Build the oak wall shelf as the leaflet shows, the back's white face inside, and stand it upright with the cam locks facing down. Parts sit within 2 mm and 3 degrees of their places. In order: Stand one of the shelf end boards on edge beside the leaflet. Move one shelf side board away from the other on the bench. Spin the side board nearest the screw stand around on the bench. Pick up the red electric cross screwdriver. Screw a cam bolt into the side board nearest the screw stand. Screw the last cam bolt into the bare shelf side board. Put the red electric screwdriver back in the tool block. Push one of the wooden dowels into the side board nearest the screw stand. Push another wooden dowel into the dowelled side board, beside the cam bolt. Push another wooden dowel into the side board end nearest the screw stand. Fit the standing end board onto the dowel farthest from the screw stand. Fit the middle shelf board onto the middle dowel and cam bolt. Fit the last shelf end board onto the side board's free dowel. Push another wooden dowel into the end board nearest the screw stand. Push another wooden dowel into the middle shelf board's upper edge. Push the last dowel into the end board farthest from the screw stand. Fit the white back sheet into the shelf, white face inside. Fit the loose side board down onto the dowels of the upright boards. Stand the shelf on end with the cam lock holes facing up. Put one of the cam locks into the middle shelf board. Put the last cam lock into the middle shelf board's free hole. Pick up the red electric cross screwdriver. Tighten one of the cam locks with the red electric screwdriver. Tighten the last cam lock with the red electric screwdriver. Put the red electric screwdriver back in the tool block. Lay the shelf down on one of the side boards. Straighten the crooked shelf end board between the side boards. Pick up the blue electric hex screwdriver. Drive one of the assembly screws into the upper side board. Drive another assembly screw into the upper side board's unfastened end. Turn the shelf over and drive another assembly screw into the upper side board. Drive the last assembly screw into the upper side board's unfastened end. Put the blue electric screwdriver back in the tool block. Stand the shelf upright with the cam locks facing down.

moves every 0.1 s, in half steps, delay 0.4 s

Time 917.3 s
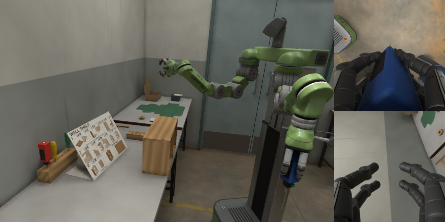C517 R496536608454512588508599491035t519475646i518526647m482525647r482475646e582567591 L600587396500600502452501412019t524516644i518481645m482486644r482516644e630544463

R503484536479512522500 Li495546470m496543462r495457471
R504486533484510518500 Li495546470m496543462r495457471
R504486530487508516500 Li495546470m496543462r495457471
R503488529489506514500 Li495546470m496543462r495457471
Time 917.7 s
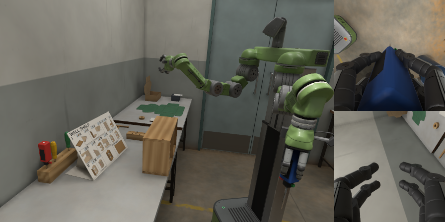C517 R496533618458519589489596474035t519475646i518526647m482525647r482475646e578563594 L599587396500600502452501412019t524516644i518481645m482486644r482516644e630544463

R503492523490504510500 Li495546471m496543462r495457472
Li495546471m496543462r495457472
Li495546471m496543462r495457472
Li495546470m496543462r495457471
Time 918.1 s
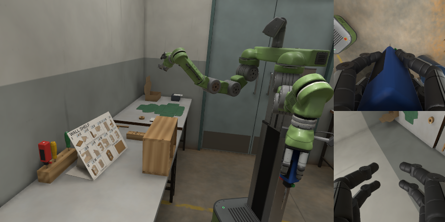C517 R496530624462525589473589464035t519475646i518526647m482525647r482475646e576560597 L600587396500600502452501412019t524516644i518481645m482486644r482516644e630544463

Li495546470m496543462r495457471
R504492517495504507500 Li495546471m496543462r495457472
R505484535487510519500 Li495546471m496543462r495457472
R507482543482512522500 Li495546471m496543462r495457472
